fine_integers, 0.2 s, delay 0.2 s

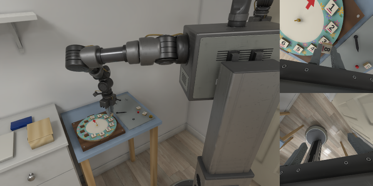R 454 -358 487, 0 0 -100, 0 -100 0, 110. L 285 568 88, 0 0 -100, 85 -52 0, 25. Camera -621 376 755, 86 -1 -50, -3 -100 -4
45371,-35780,48701,-31413,6,5,11000,28515,56825,8832,27391,15333,15,2490

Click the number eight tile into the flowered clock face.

45354,-35782,48706,-31418,9,-1,11000,21316,64110,8830,21961,22428,13,0
